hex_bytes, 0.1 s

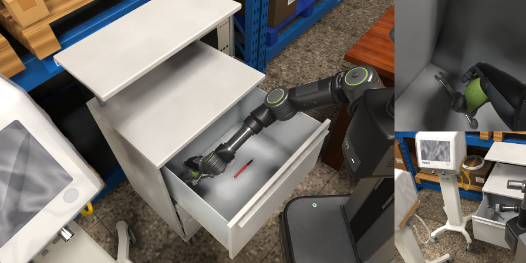R -138 1095 645, -16 98 -11, -59 0 81, 18, tips 19 27 98, 20 73 97, 6 50 70, -12 46 63, -26 44 58. Camera 1638, -8 78 62, 99 10 0

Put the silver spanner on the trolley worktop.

7FE7FC8167F3800823C7E800800800800800800800800800800800800800800800
